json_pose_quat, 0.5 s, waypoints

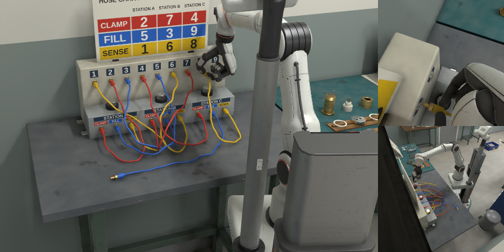R 685 234 169, 15 67 -73, 22 -74 -64, 0, tips 24 51 154, 26 80 155, 9 64 89, -15 61 79, -31 60 72. Base. Camera -1064 387 926, 87 -5 -49, -5 -100 2
{"arm": {"position": [0.685, 0.234, 0.169], "rotation": [0.352, -0.927, -0.076, -0.109], "gripper": 0.000, "thumb": [0.024, 0.051, 0.154], "index": [0.026, 0.080, 0.155], "middle": [0.009, 0.064, 0.089], "ring": [-0.015, 0.061, 0.079], "little": [-0.031, 0.060, 0.072]}, "base": [0.000, 0.000, 0.000]}

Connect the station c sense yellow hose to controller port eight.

{"arm": {"position": [0.690, 0.235, 0.169], "rotation": [0.354, -0.925, -0.077, -0.111], "thumb": [0.027, 0.067, 0.146], "index": [0.029, 0.066, 0.147], "little": [-0.030, 0.059, 0.073]}}
